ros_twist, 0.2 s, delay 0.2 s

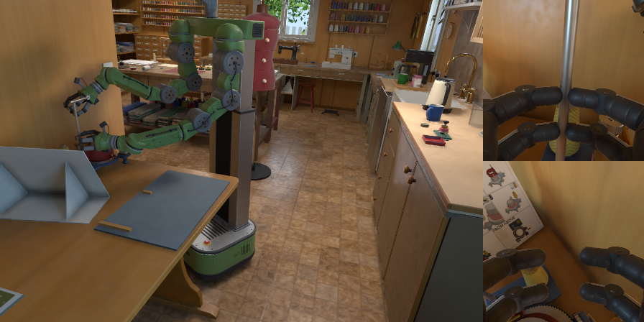R 681 -195 276, 82 0 -57, 1 -100 0, 27, tips 18 -22 131, 18 22 131, -18 22 131, -18 -22 131. L 695 -53 190, 67 -74 0, -74 -67 4, 3, tips 18 11 130, 18 -9 131, -18 -10 130, -18 9 130. Base. Camera 1079 1401 706, -62 -67 -40, -75 66 5

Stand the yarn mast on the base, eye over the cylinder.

right_twist: {linear: {x: 0.000, y: 0.000, z: 0.000}, angular: {x: 0.00, y: 0.00, z: 0.00}}
right_gripper: {position: 0.027}
right_thumb: {thumb_x: 0.000, thumb_y: 0.000, thumb_z: 0.000}
right_index: {index_x: 0.000, index_y: 0.000, index_z: 0.000}
right_middle: {middle_x: 0.000, middle_y: 0.000, middle_z: 0.000}
right_ring: {ring_x: 0.000, ring_y: 0.000, ring_z: 0.000}
left_twist: {linear: {x: 0.002, y: -0.005, z: -0.023}, angular: {x: 0.00, y: 0.00, z: 0.00}}
left_gripper: {position: 0.000}
left_thumb: {thumb_x: 0.000, thumb_y: 0.000, thumb_z: 0.000}
left_index: {index_x: 0.000, index_y: 0.000, index_z: 0.000}
left_middle: {middle_x: 0.000, middle_y: 0.000, middle_z: 0.000}
left_ring: {ring_x: 0.000, ring_y: 0.000, ring_z: 0.000}
cmd_vel: {linear: {x: 0.000, y: 0.000}, angular: {z: 0.00}}
